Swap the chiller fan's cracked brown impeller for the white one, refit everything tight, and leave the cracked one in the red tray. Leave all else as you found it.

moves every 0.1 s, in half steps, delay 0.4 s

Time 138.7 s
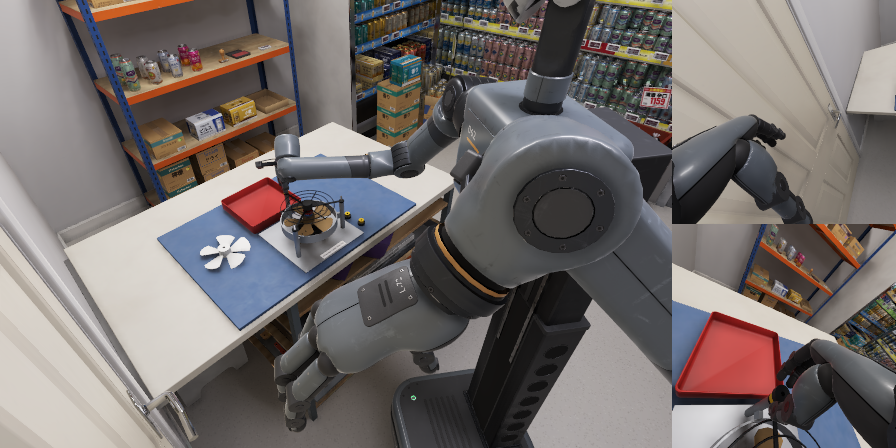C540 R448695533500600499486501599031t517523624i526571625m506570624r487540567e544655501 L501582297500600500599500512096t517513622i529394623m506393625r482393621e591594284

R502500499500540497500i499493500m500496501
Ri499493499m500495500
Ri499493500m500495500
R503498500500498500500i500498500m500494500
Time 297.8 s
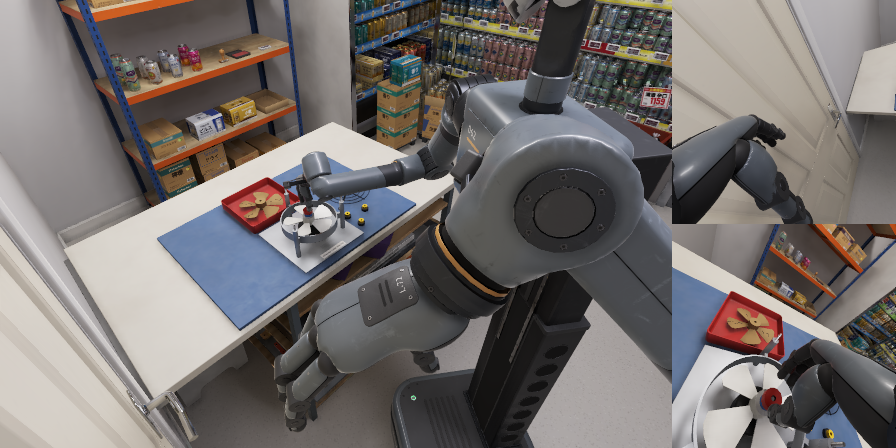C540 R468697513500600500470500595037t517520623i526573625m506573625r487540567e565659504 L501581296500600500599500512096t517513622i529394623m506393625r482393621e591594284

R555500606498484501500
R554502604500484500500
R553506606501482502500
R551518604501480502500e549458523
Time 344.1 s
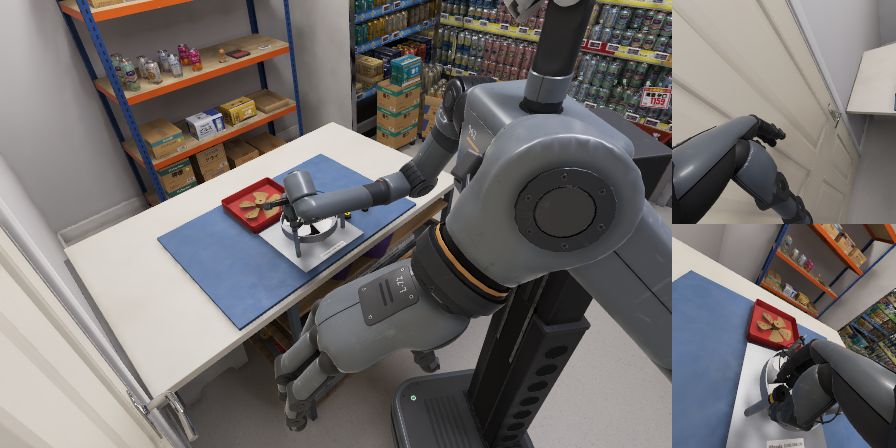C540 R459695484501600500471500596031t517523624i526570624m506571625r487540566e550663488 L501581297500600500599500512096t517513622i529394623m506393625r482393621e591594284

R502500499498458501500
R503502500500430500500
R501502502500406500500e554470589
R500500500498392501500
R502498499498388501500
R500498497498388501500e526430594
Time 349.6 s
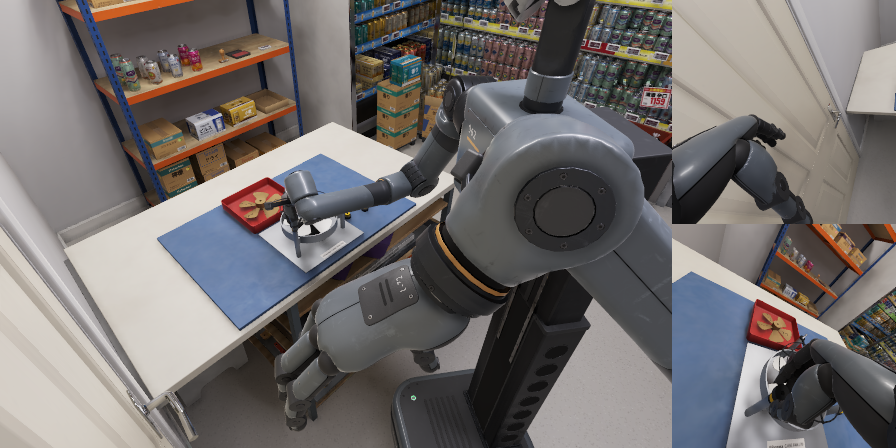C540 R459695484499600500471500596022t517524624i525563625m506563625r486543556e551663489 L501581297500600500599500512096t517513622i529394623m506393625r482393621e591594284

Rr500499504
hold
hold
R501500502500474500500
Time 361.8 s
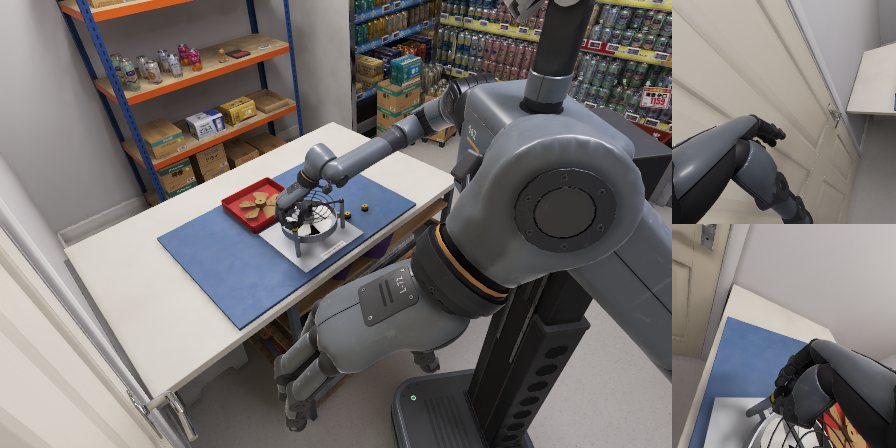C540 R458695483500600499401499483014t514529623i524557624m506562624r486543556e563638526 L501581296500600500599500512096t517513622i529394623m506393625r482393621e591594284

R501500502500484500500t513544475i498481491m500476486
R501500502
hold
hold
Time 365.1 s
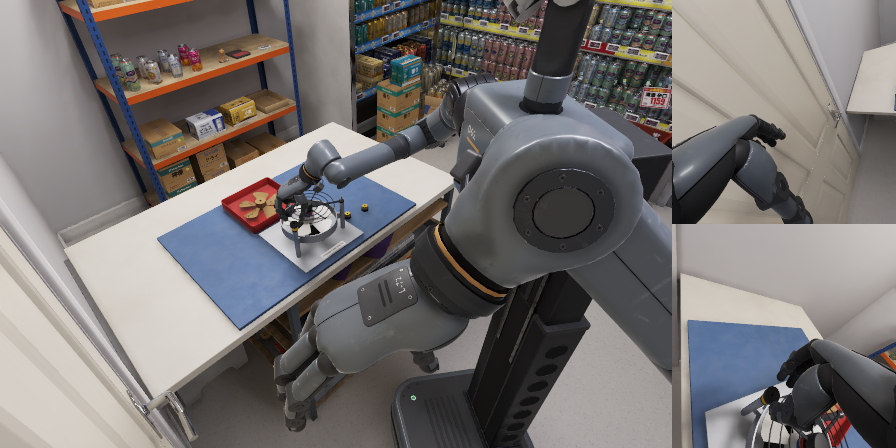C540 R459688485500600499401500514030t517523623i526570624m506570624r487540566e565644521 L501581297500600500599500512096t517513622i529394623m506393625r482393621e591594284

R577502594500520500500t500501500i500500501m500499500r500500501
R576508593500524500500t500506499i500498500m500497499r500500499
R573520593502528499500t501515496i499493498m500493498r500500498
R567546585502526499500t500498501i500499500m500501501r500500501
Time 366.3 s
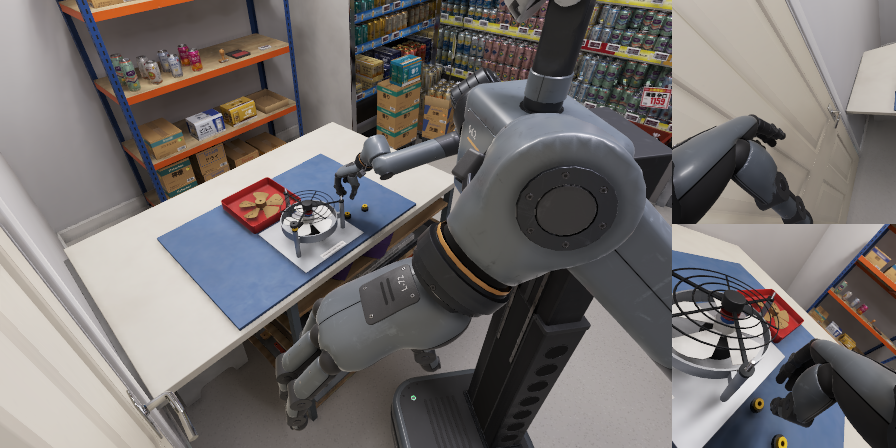C540 R501708534500600500418500557020t517528623i525565625m506565625r487540567e609639515 L501581297500600500599500512096t517513622i529394623m506393625r482393621e591594284

hold
R500500500
hold
hold
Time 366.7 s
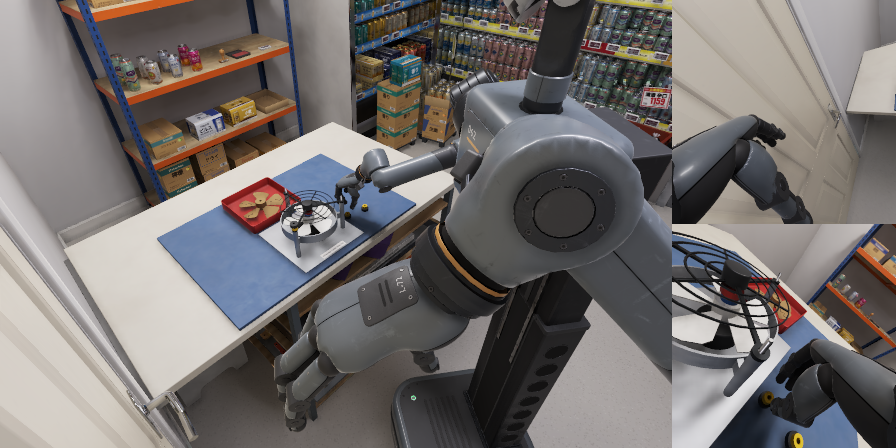C540 R501717534500600500420500560021t517528623i525566625m506565624r487540567e607645510 L501581296500600500599500512096t517513622i529394623m506393625r482393621e591594284

hold
R499510498
R497522497
R497532497
R499536498t500503500i500496500m500498500
R497530500t500505500i499494500m500495500
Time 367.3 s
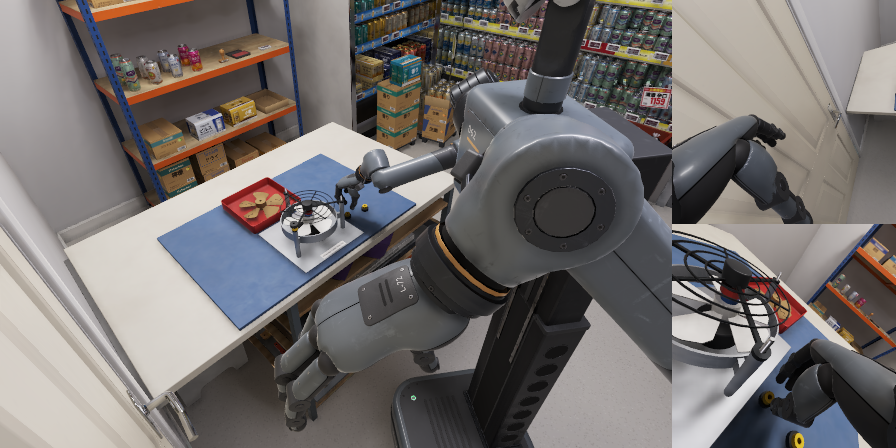C540 R501717534500600500420500560021t517528623i525566625m506565624r487540567e607645510 L501581297500600500599500512096t517513622i529394623m506393625r482393621e591594284

R498518501i499494500
Rt500504500i499494500m500495500
R502502499t500499500m500495500
Rt500502499i500498499m500499499
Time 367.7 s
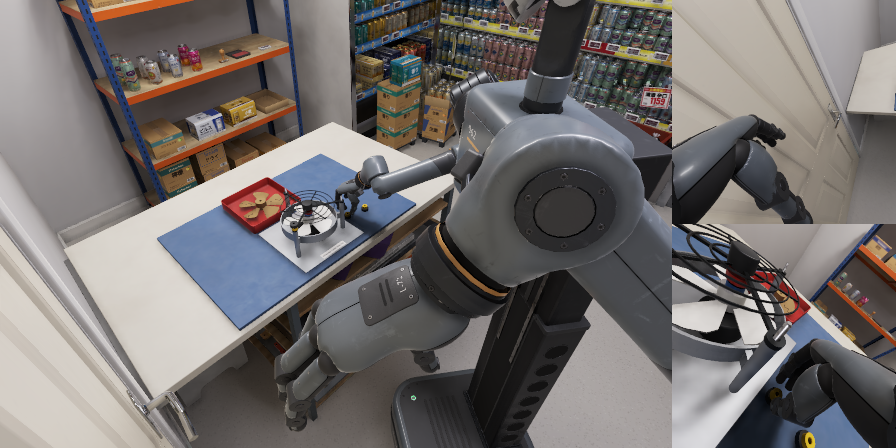C540 R501724533500600500420500560020t517529623i525565625m506565624r487540567e605648508 L501581297500600500599500512096t517513622i529394623m506393625r482393621e591594284

Rt501507498i500497498m500499498r500500498
Rt501510498r500500497
Rt501508498i500497499m500498499r500500497
Ri500496499r500500497
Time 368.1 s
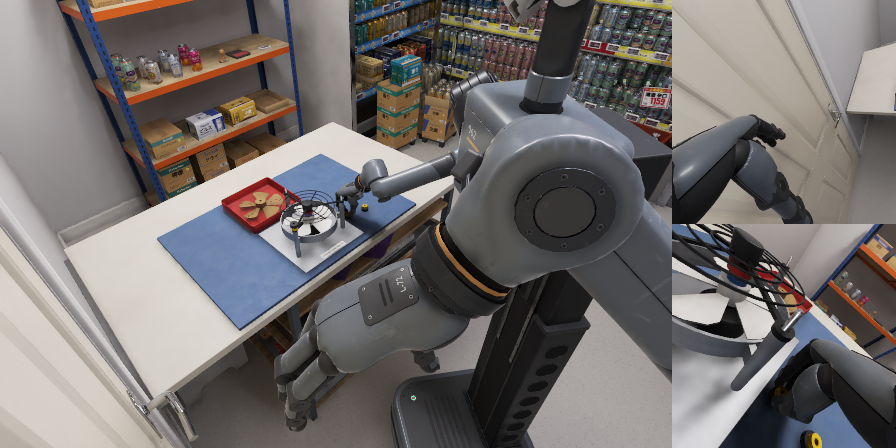C540 R501726533500600500420500560011t517532624i525559625m506560625r487540567e604649507 L501581297500600500599500512096t517513622i529394623m506393625r482393621e591594284

Rr500500497
R500498500m500497499r500500497
R500488500
R500476500500502500500r500500497
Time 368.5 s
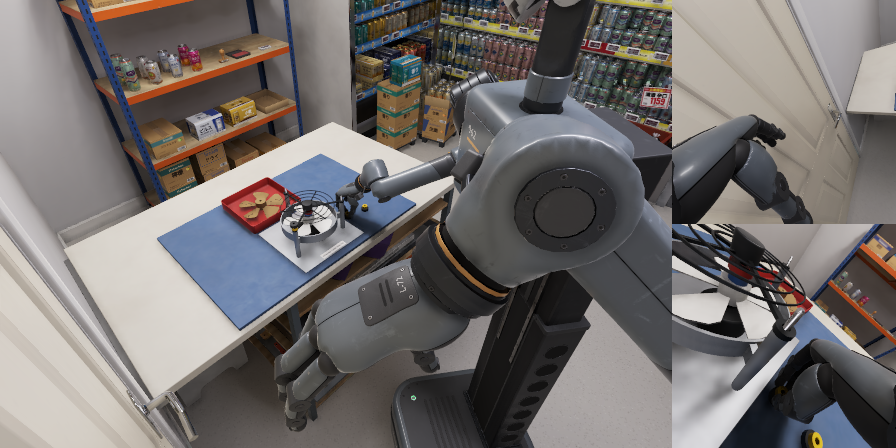C540 R501726533500600500420500560009t517534623i525559625m506560624r487540564e604649507 L501581297500600500599500512096t517513622i529394623m506393625r482393621e591594284

R500464500500510500500e507492505
R500450500500522500500
R500428500500534500500r500501499
R499408498499546498500
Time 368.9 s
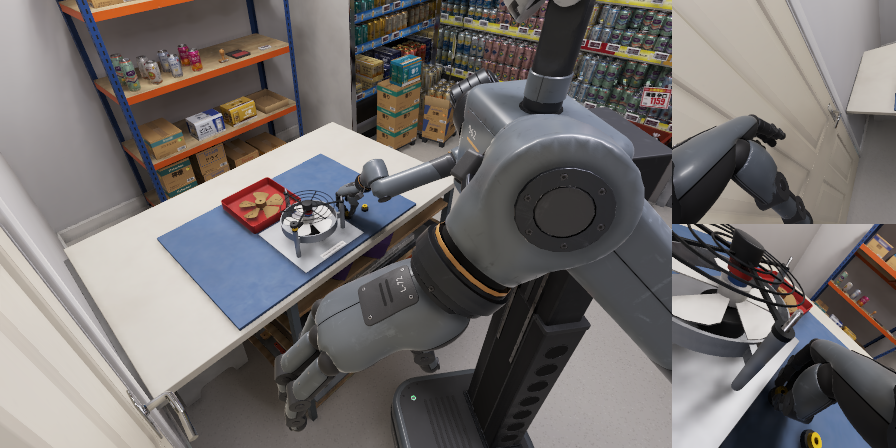C540 R501725533500600500420500560009t517534623i525559625m506560624r487540560e605649507 L501581297500600500599500512096t517513622i529394623m506393625r482393621e591594284

R497390500500558497500
R496388495500564497500r500501499e456534483
R492404473502564499500e435540480
R486430451502562499500e418546470
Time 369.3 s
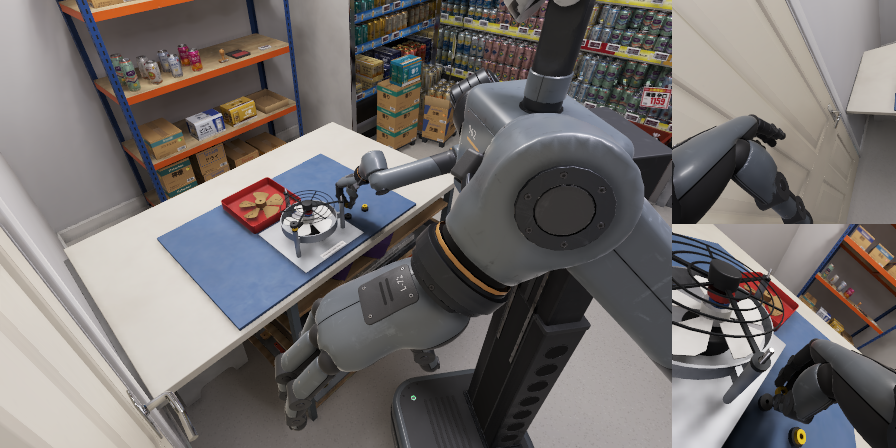C540 R501714533499600500431500572009t517534623i525559625m506560624r487541558e606649506 L501581297500600500599500512096t517513622i529394623m506393625r482393621e591594284

R481464439500552497500e419542465
R481490439500540497500e432532464
R487508458502526499500e457522472
R493514477500516500500e476514481
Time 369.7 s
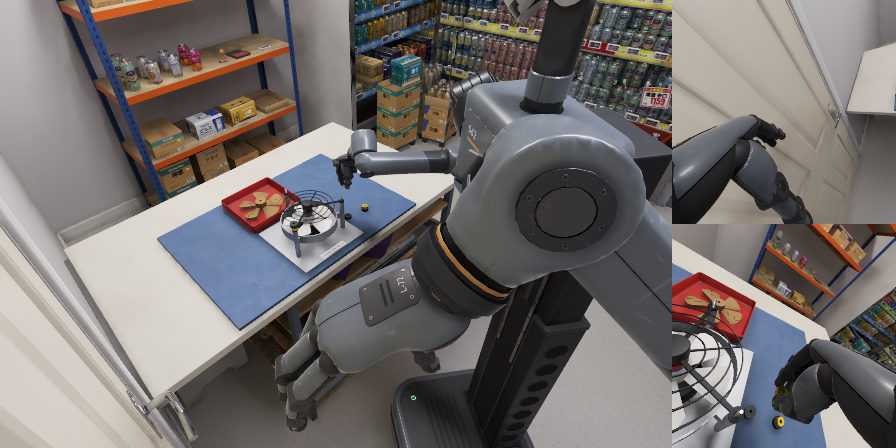C540 R500692531499600500469500595009t517534623i525559625m506560624r487542557e597656501 L501581297500600500599500512096t517513622i529394623m506393625r482393621e591594284

R498510491499508498500
hold
hold
hold
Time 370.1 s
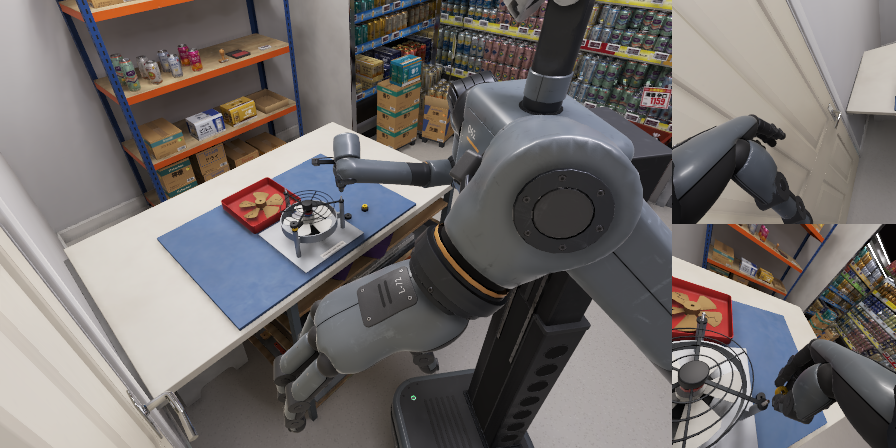C540 R496688519500600501500499600009t517534623i525559625m506560624r487542557e584663495 L501582296500600500599500512096t517513622i529394623m506393625r482393621e591594284

hold
hold
R499504498
R499510498
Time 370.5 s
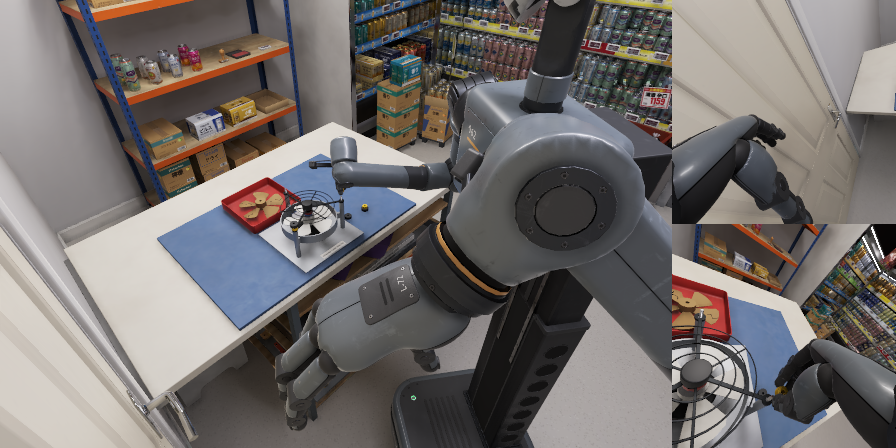C540 R496689518500600500504500600009t517534623i525559625m506560624r487542557e582664493 L501581297500600500599500512096t517513622i529394623m506393625r482393621e591594284

R499512498
R499512498
R499512498
R500510500
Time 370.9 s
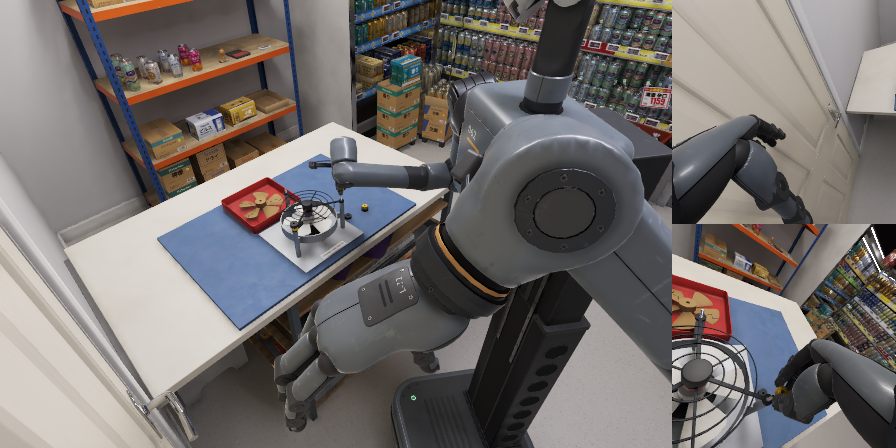C540 R496690518500600500504500600009t517534623i525559625m506560624r487542557e582664493 L501581296500600500599500512096t517513622i529394623m506393625r482393621e591594284

R500510500
R500512500
R500512500
R500512500
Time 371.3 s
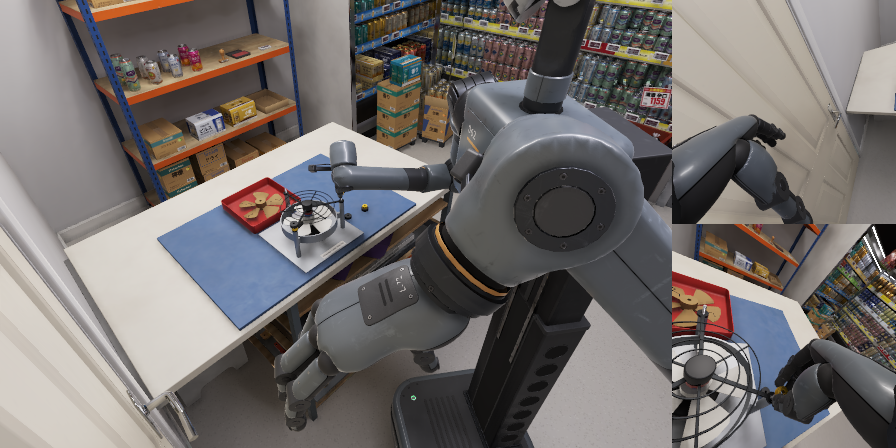C540 R495692517500600500503500600009t517534623i525559625m506560624r487542557e582664493 L501581297500600500599500512096t517513622i529394623m506393625r482393621e591594284

R500512500
R500512500
R500512500
R500512500
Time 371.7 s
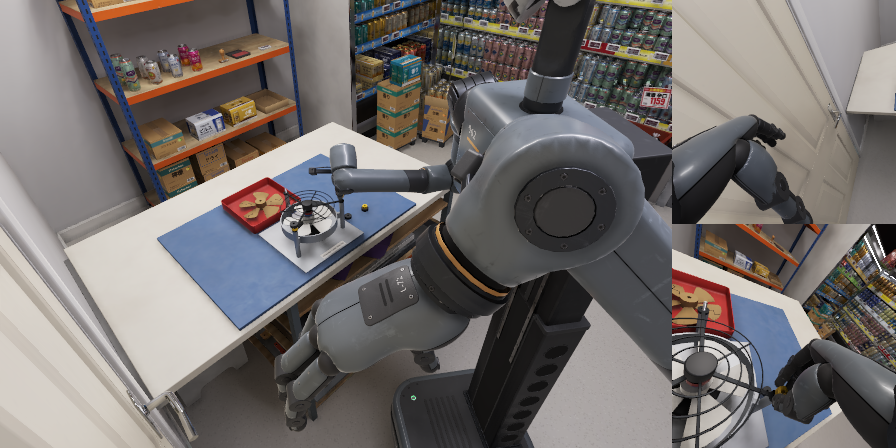C540 R496694517500600500504500600009t517534623i525559625m506560624r487542557e583664492 L501581297500600500599500512096t517513622i529394623m506393625r482393621e591594284

R500510500
R500510500
hold
R500500500
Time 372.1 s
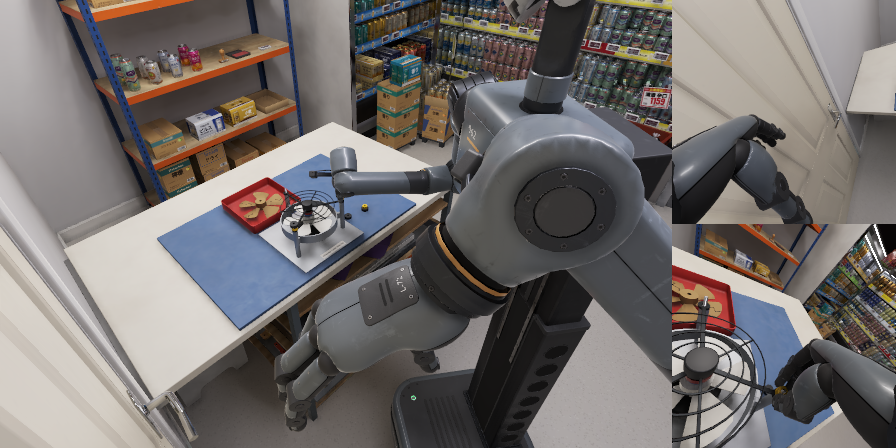C540 R496697518500600500503500600009t517534623i525559625m506560624r487542557e583664492 L501581297500600500599500512096t517513622i529394623m506393625r482393621e591594284

hold
hold
hold
hold
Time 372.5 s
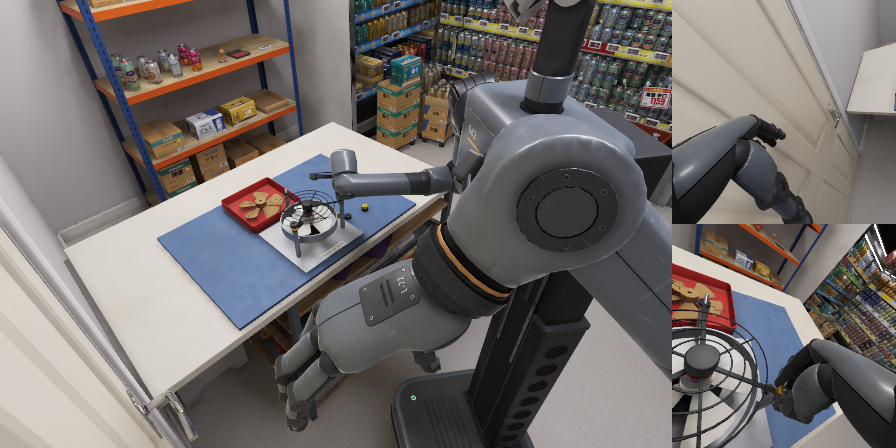C540 R496698517500600500503500600009t517534623i525559625m506560624r487542557e584664492 L502581296500600500599500512096t517513622i529394623m506393625r482393621e591594284

hold
Rt501505499m500498500r500501500
R497500500500498500500t500502500i500499500m500499500
Rt500499500i500501500m500501500r500499500
R500502500498498501500t500499500i500501500r500499500
R500502500t500498500i500502500m500502500
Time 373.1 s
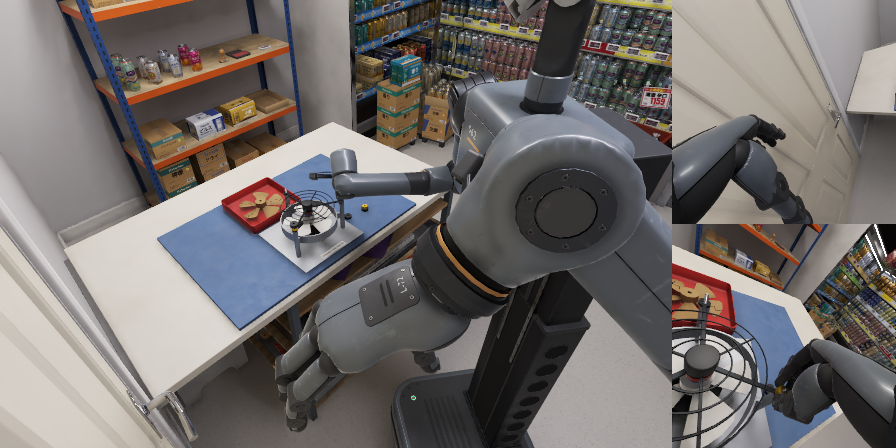C540 R496698517500600500503500600009t517534623i525559625m506560624r487542557e583664492 L501581296500600500599500512096t517513622i529394623m506393625r482393621e591594284

Rt500498500i500503500m500503500
Rt500497500i500503500m500504500
Rt500498500i500503500m500502500r500500501
Ri500503500r500499505
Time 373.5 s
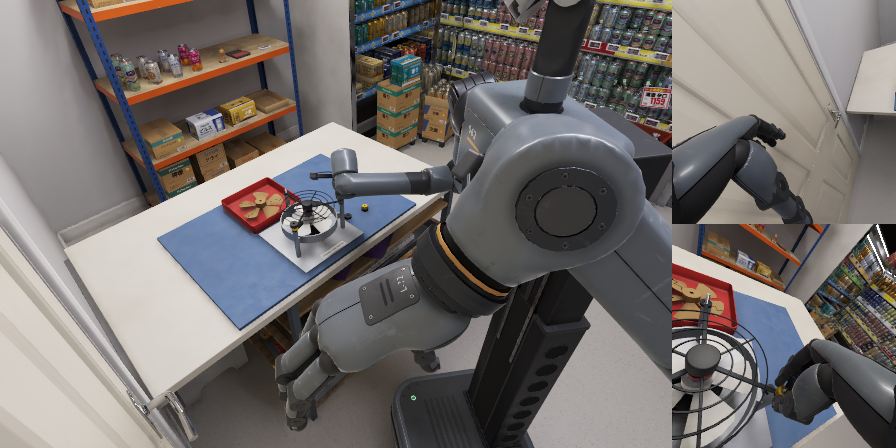C540 R496698518500600500502500600012t516532623i525560625m506561624r487542557e584664492 L501581297500600500599500512096t517513622i529394623m506393625r482393621e591594284

R500494500t500499500r500498506
R500484500r500498506
R501472502502496499500m500501500r500500505
R503464503502492499500
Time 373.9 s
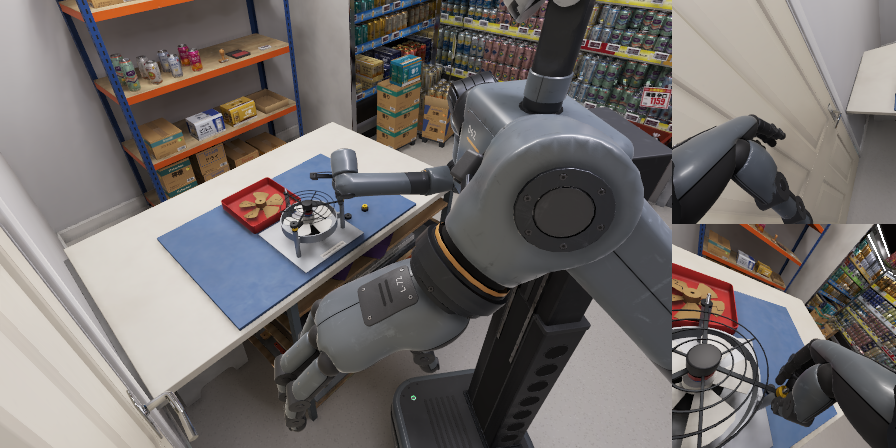C540 R495698517500600500502500600018t516529623i525564625m506565624r487542557e584664492 L501581297500600500599500512096t517513622i529394623m506393625r482393621e591594284

R505460517500480500500t501494500i500505499m500505500
R511460540498462501500r500500501
R516482561500448500500i500504500
R519520574500442500500e582448551
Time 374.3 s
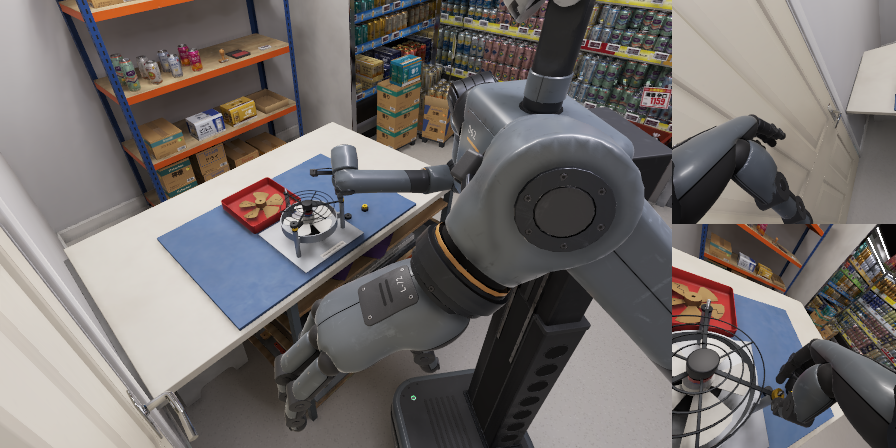C540 R495694518500600500500500600020t516529623i525565625m506565624r487540565e584664492 L501581297500600500599500512096t517513622i529394623m506393625r482393621e591594284

R516560561500442503500e580448539
R508592530500442503500e562458523
R504602507500446503500e540468515
R502594499500456503500
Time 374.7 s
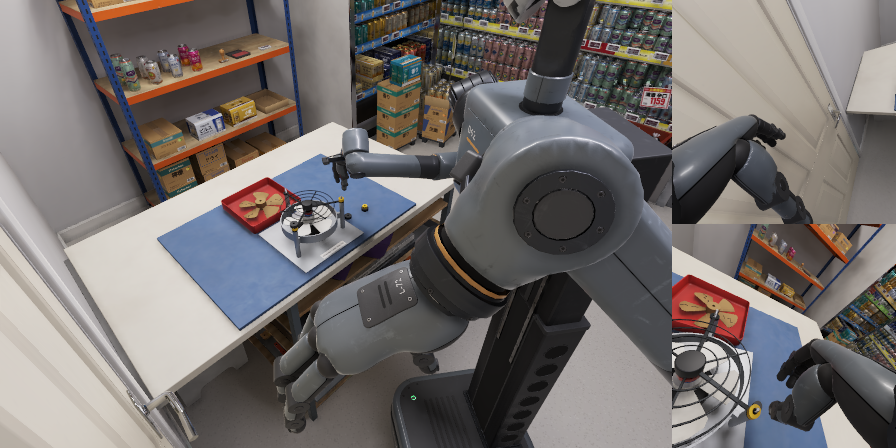C540 R498689527501600500470500595030t517523623i526570624m506570624r487540566e592659499 L501582296500600501599500512096t517513622i529394623m506393625r482393621e591594284

R502578499500466500500
R502562499500474500500
R501544502498482501500
R501528502498488501500
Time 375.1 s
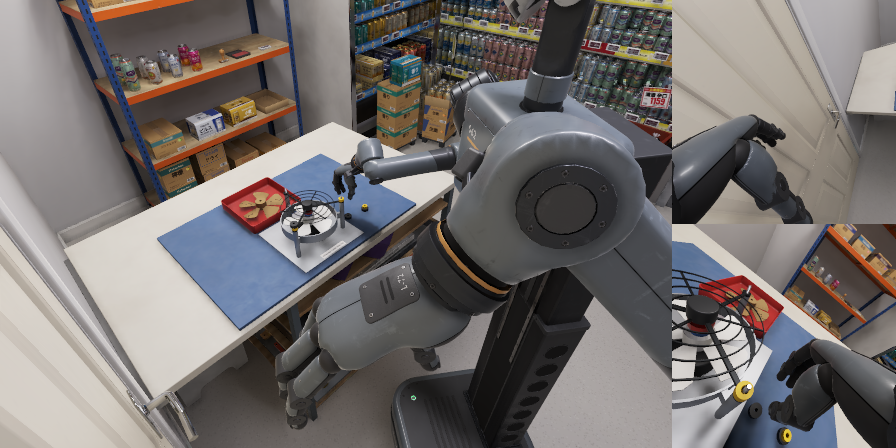C540 R500707534500600500434500575030t517523623i526570625m506570624r487540566e605650506 L501581297500600500599500512096t517513622i529394623m506393625r482393621e591594284

R502514499
hold
hold
hold
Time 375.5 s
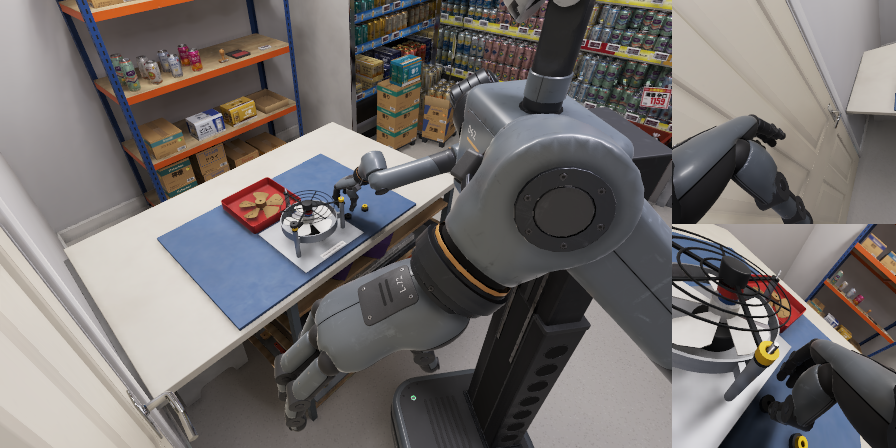C540 R500719534500600500422500562030t517523623i526570625m506570624r487540566e605648507 L501581297500600500599500512096t517513622i529394623m506393625r482393621e591594284

hold
R500510500
R503522497
R503534497
R504538499t500502500i500497500m500498500
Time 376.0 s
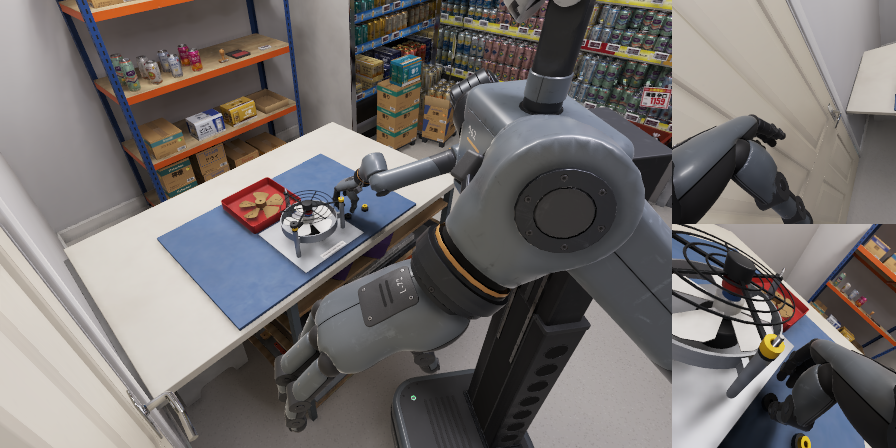C540 R500720533500600500421500561030t517523623i526570625m506570624r487540566e605648508 L501581296500600500599500512096t517513622i529394623m506393625r482393621e591594284

R502530499t500504500i500495500m500496500
R500518500i500495500m500496500
Rt500504500i500495500m500496500
R500502500t500503500i500495500m500496500
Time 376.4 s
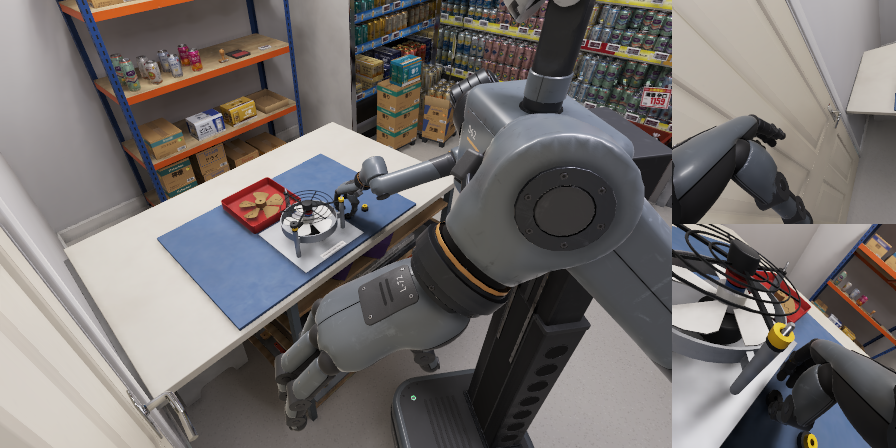C540 R501724533500600500421500561030t517523623i526570625m506570624r487540566e605650506 L501581297500600500599500512096t517513622i529394623m506393625r482393621e591594284

Rt500503500i500495500m500496500
Rt499498500i499495500m500501500
Rt500501500i500498500m500499500
Rt500507499i500497499m500497499r500500499
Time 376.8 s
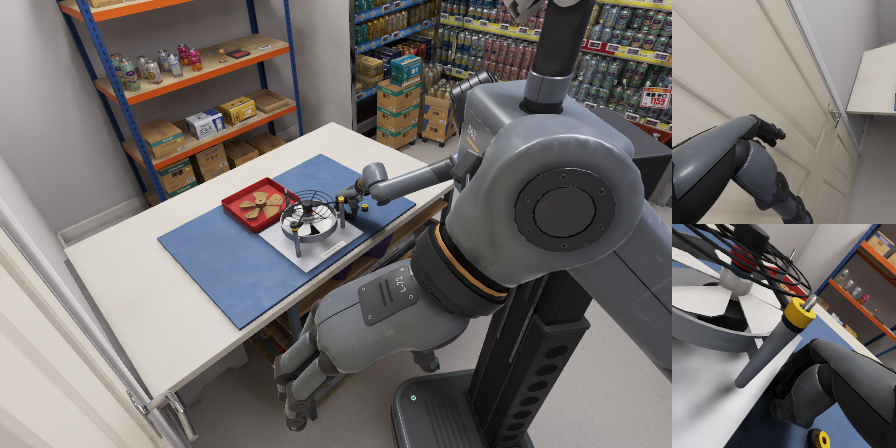C540 R501729533500600500421500561022t517527623i525565625m506566624r487540566e603651504 L501581297500600500599500512096t517513622i529394623m506393625r482393621e591594284

R501500502t501511497i500497498m500495498r500500497
R501490502t501508498m500497499
R500478500t501508498m500496499r500500497e506486513
R500464500i500496499r500500497
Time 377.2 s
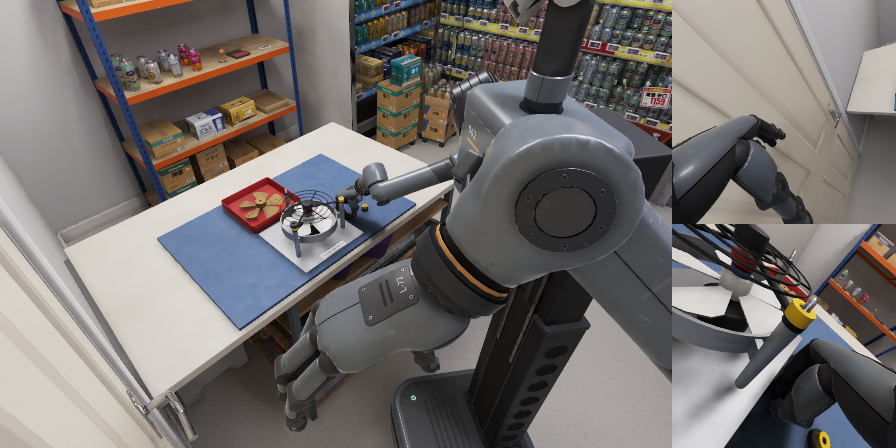C540 R501729533500600500421500561020t517526624i525561625m506564625r487540566e603651504 L501581297500600500599500512096t517513622i529394623m506393625r482393621e591594284

R502450499m500496498r500500497
R502430499500498500500t501508498r500500497
R502410499
R502394499t501509498r500501497
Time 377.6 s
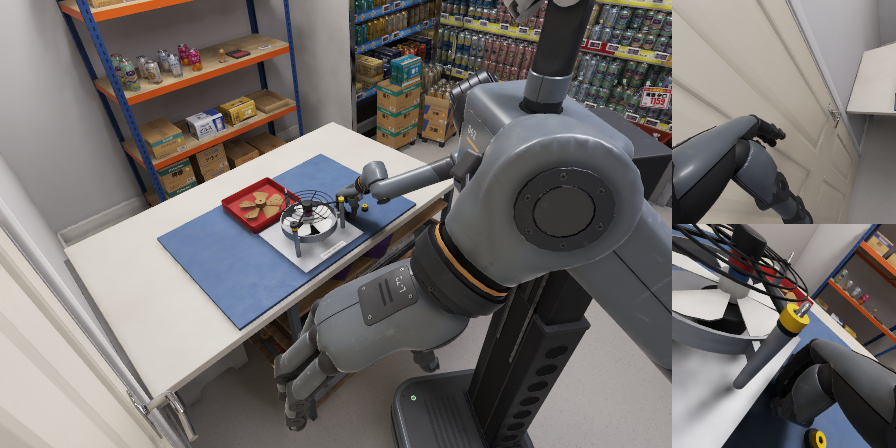C540 R501728533500600500421500561017t517529623i525561624m506564624r487540564e604650505 L501581297500600500599500512096t517513622i529394623m506393625r482393621e591594284

R502386499500498500500t501510498i500495499m500495499
R499398496499482498500t501511497i500494498m500494498
R496422490499462498500t501511497r500501499e511428552
R497452487500436500500t501512497i499493498m500493498e506404561
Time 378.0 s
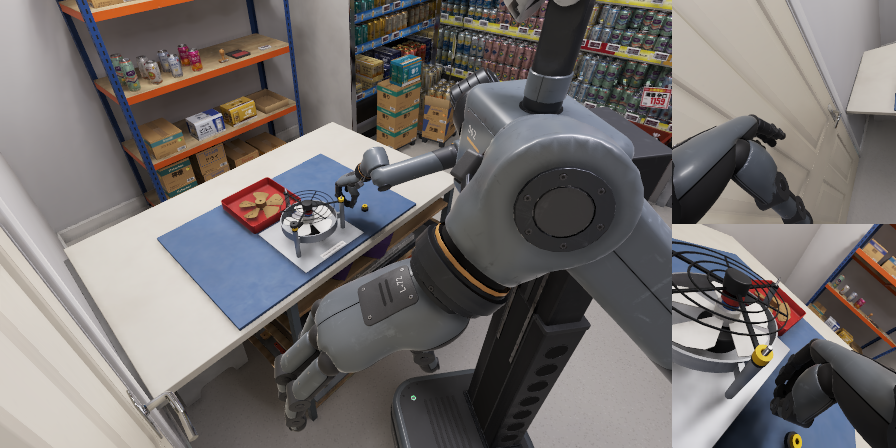C540 R501712533500600500420500561017t517529623i525561624m506563624r487540560e608644510 L501581297500600500599500512096t517513622i529394623m506393625r482393621e591594284

R498476486500418500500r500501499e493388565
R498488486498414501500e479400555
R497492487498416501500e464402550
R495494486498420501500e455430540
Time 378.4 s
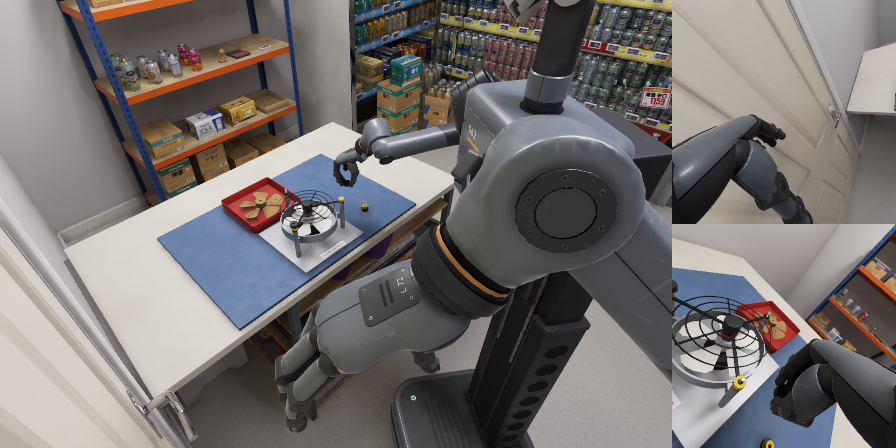C540 R501690532500600500413500549016t517529623i525561624m506563624r487542557e611633518 L501582296500600500599500512096t517513622i529394623m506393625r482393621e591594284

R492494485498424501500e454476524
R491494484498422501500e457524511
R491494481498414501500e450538509
R491498481498410501500e432528514
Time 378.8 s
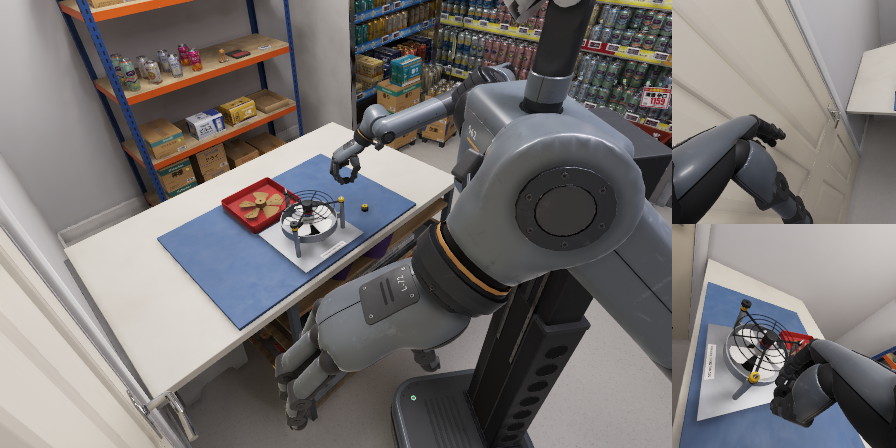C540 R500686529500600500401500489016t517529623i525560625m506563625r486543556e608611530 L502581297500600500599500512096t517513622i529394623m506393625r482393621e591594284

R493498483498406501500e418516516
R492498485500406500500e416510513
R492500485500406500500e410506510
R494500487500406500500e409502505
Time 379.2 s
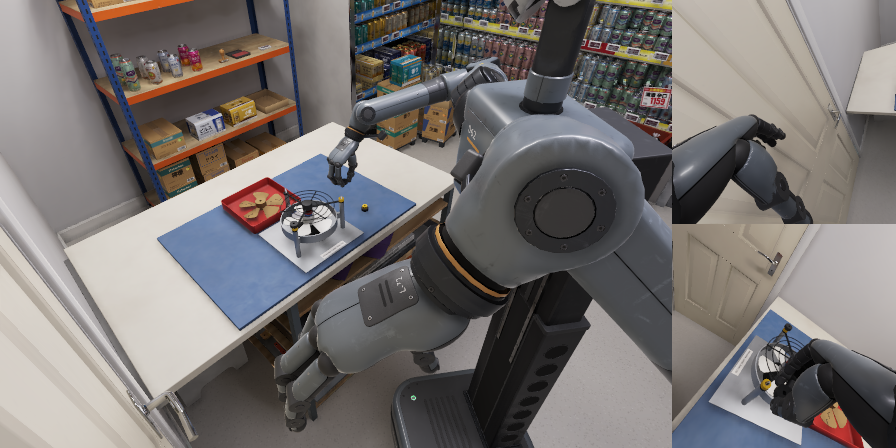C540 R498685525500600500424500435016t517529623i525560625m506563625r486543556e598611534 L501581296500600500599500512096t517513622i529394623m506393625r482393621e591594284

R495498491500406500500e414506499
R496500495500410500500e419496496
R498504494500424500500
R498506494500440500500
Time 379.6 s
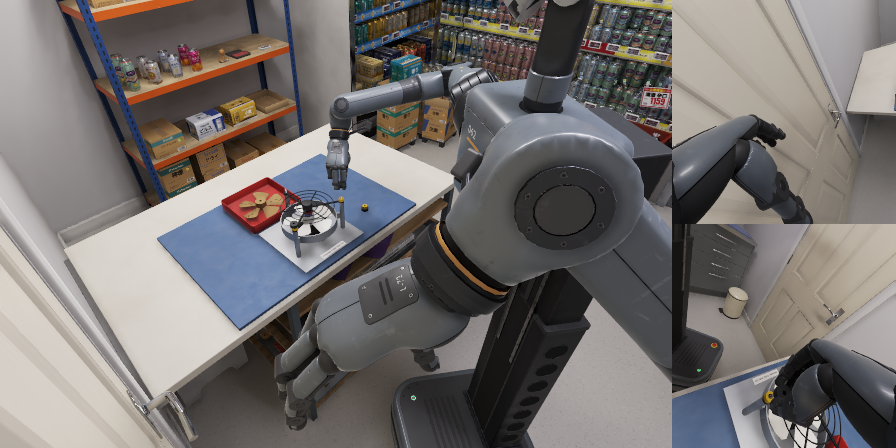C540 R496685520500600500485500401016t517529623i525560625m506563625r486543556e580614537 L501581297500600500599500512096t517513622i529394623m506393625r482393621e591594284

R498508494500456500500
R500508497500470500500
R502504499500486500500
R500502500
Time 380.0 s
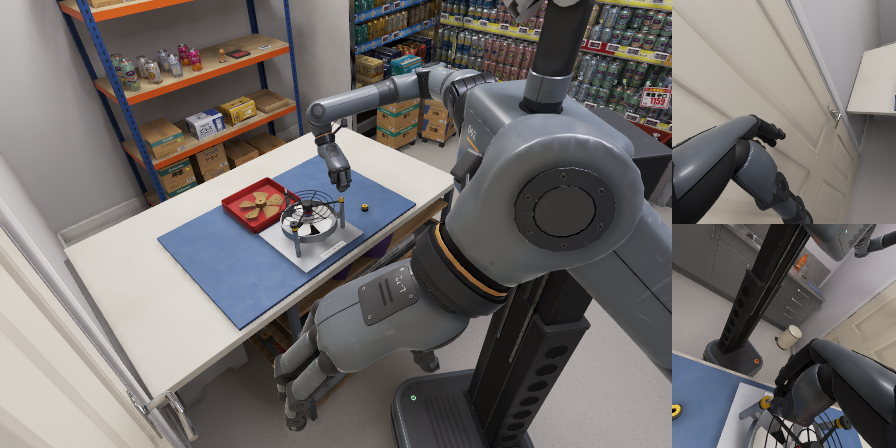C540 R495686518500600500549500413016t517529623i525560625m506563625r486543556e564614537 L501581297500600500599500512096t517513622i529394623m506393625r482393621e591594284

hold
hold
hold
R501502502
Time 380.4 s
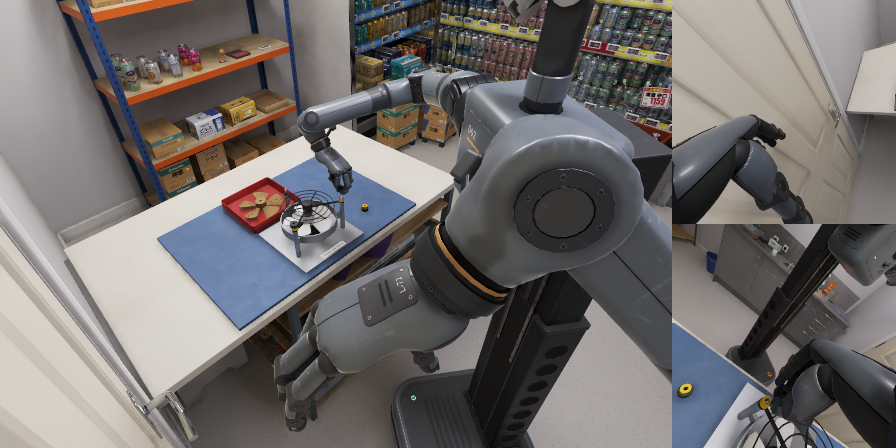C540 R495687517500600499568499427016t517529623i525560625m506563625r486543556e559616536 L501581297500600500599500512096t517513622i529394623m506393625r482393621e591594284

R503506503
R503510503
R503510503
R501510504
R501510504
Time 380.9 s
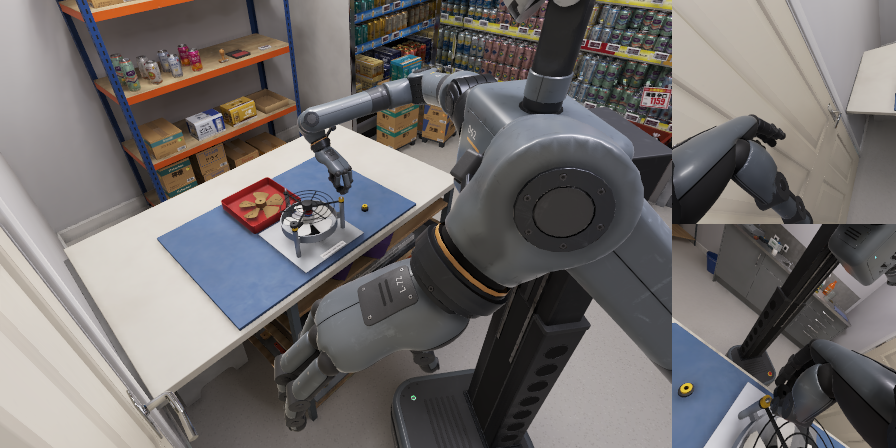C540 R495688517500600500568500427016t517529623i525560625m506563625r486543556e559616536 L501581297500600500599500512096t517513622i529394623m506393625r482393621e591594284

R500510500
R500510500
R500512500
R500512500
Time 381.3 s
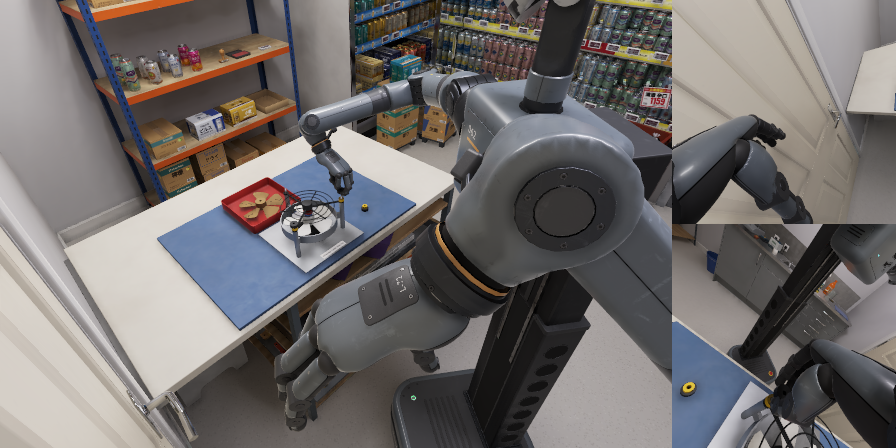C540 R495690518500600500568500427016t517529623i525560625m506563625r486543556e559617536 L501581297500600500599500512096t517513622i529394623m506393625r482393621e591594284

R500510500
R500510500
R500510500
R500510500
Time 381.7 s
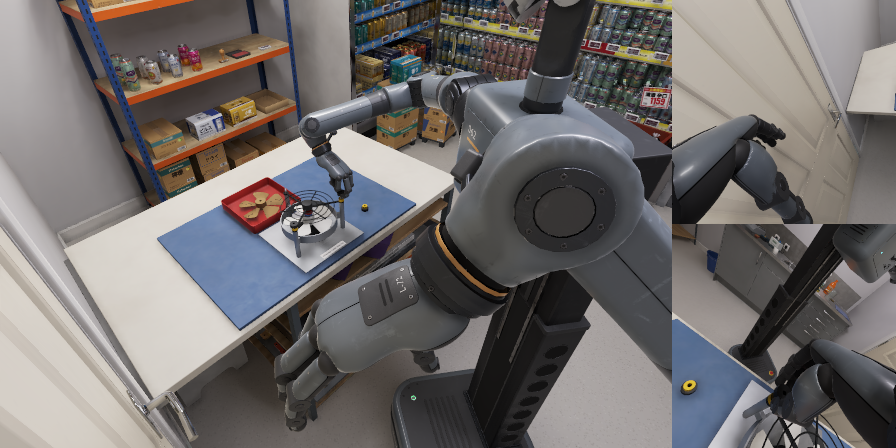C540 R495692518500600499568500427016t517529623i525560625m506563625r486543556e559618535 L501581297500600500599500512096t517513622i529394623m506393625r482393621e591594284

R500506500501498502500
R500500500500500500500
hold
hold
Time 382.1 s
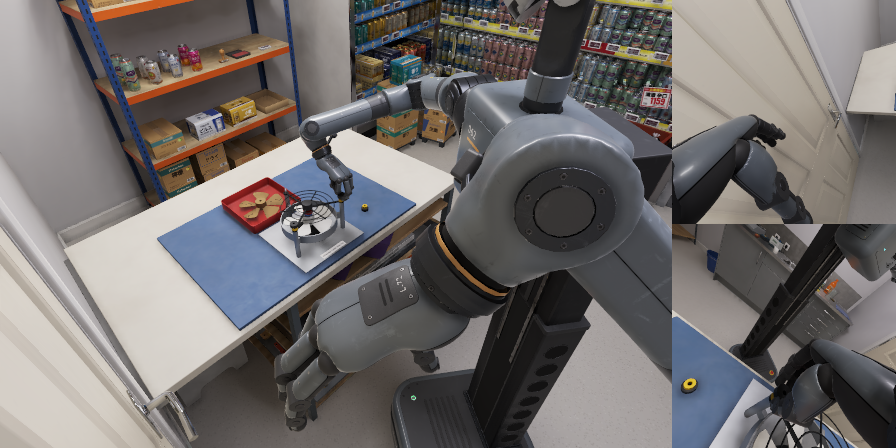C540 R495695518500600499568499427016t517529623i525560625m506563625r486543556e558620535 L501581297500600500599500512096t517513622i529394623m506393625r482393621e591594284

hold
hold
hold
R500500500501524502500
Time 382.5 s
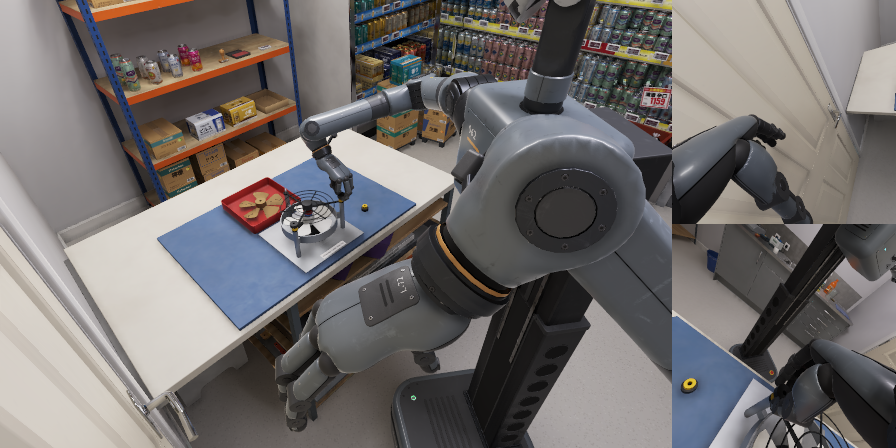C540 R495695518500600499568499427016t517529623i525560625m506563625r486543556e558620535 L501581297500600500599500512096t517513622i529394623m506393625r482393621e591594284

R502500499501554502500
R502502499500582500500
R500502497499600498500
R502502496499608498500t501513497i500495499m500493497
R502502496500610500500
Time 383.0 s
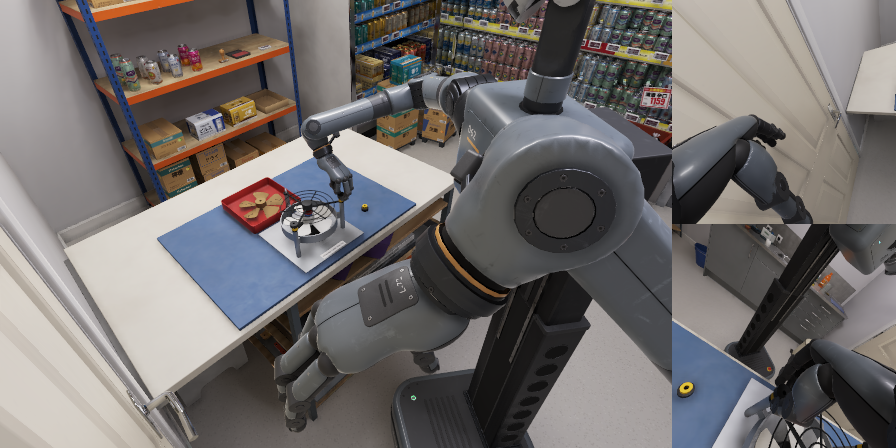C540 R495694518500600500558500419016t517529623i525560625m506563625r486543556e560620535 L501582296500600500599500512096t517513622i529394623m506393625r482393621e591594284

R500504497500612500500
R502504499502610499500
R502504499502600499500
R500506500500588500500e562496486
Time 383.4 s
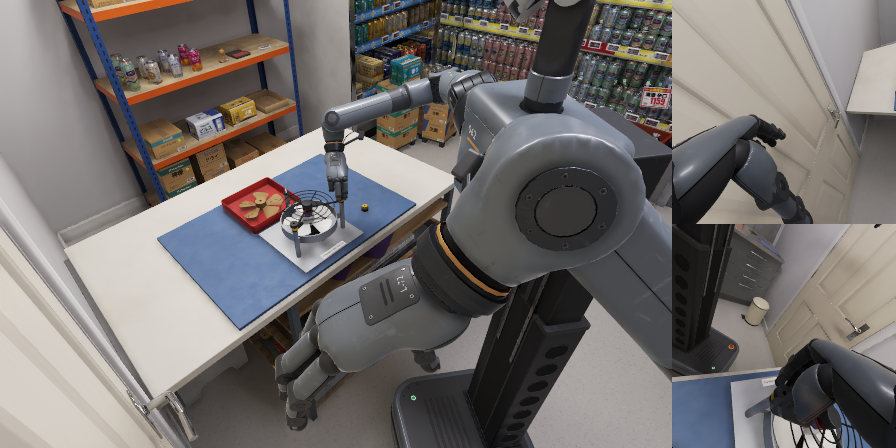C540 R496694518500600500487500401016t517529623i525560625m506563625r486543556e574617537 L501581297500600500599500512096t517513622i529394623m506393625r482393621e591594284

R499504498498584501500e566534472
R499504498500580500500e567572455
R499502498500582500500
R496502498500590500500
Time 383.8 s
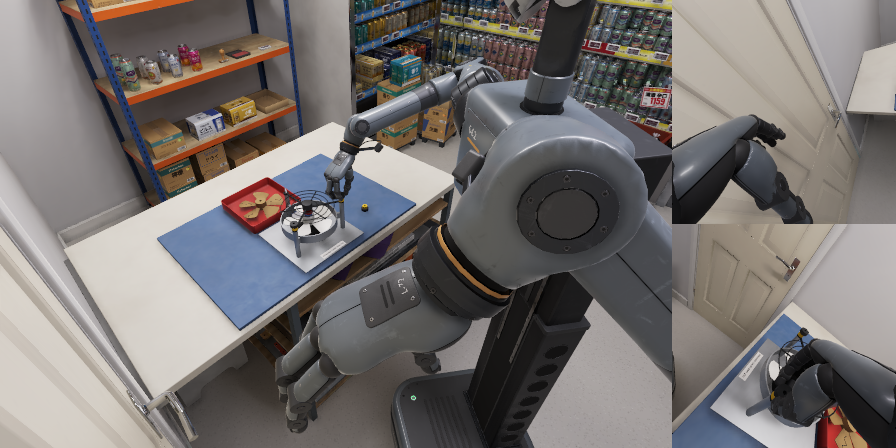C540 R495694518501600501422501438016t517529623i525560625m506564625r486543556e592611536 L502581296500600500599500512096t517513622i529394623m506393625r482393621e591594284

R494502500503602500500
R494502500503608500500
R496502501502612499500
R494500502502612499500
